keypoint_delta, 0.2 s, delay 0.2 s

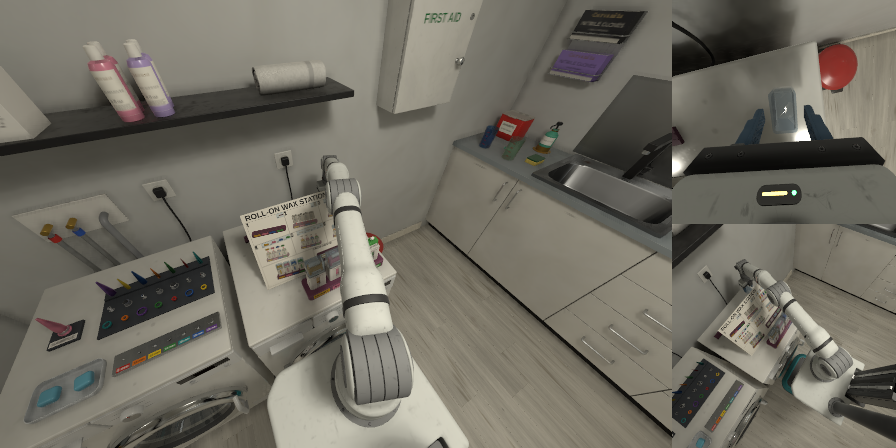R -37 722 890, -5 99 15, 94 0 34, 56. Base. Camera 787, 0 71 70, 100 0 0

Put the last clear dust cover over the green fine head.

R499520501501500499501500499
